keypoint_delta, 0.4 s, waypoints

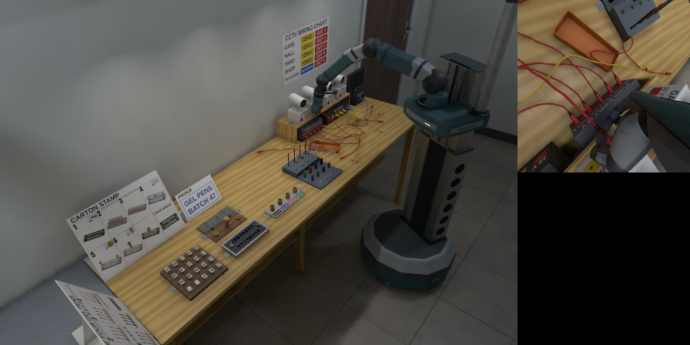R 298 1111 2100, 21 77 60, -57 60 -56, 1, tips 19 35 106, 18 57 108, 6 45 63. Base. Camera 1243, -4 59 81, 100 6 0

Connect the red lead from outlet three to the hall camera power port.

R494497507497503497502498502t502516491i504484489m500500500 B500500500
